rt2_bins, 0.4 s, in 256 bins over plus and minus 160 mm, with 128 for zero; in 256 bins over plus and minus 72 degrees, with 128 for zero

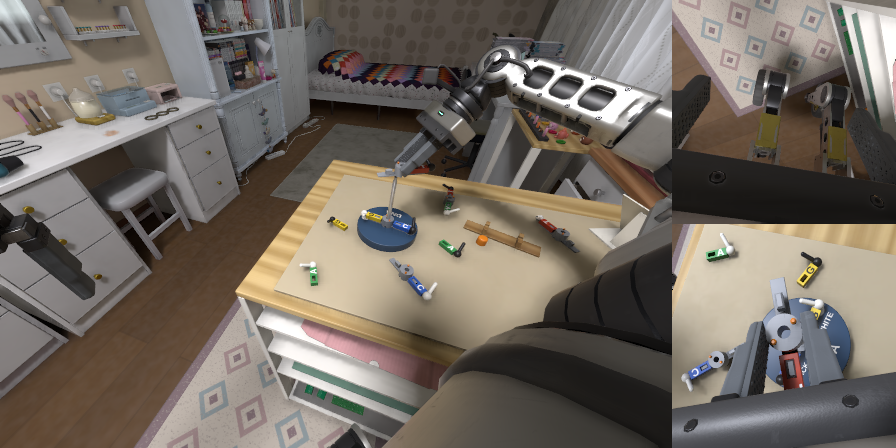R 411 -425 199, 30 57 -77, 89 -45 1, 27. L 378 142 228, 0 0 -100, 0 -100 0, 110. Base. Head -34 41. Camera 109 -48 442, 62 -43 -66, -57 -82 0

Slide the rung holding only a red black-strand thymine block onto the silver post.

0 135 130 124 128 128 128 206 128 128 128 128 128 128 0 128 128 128 128 128
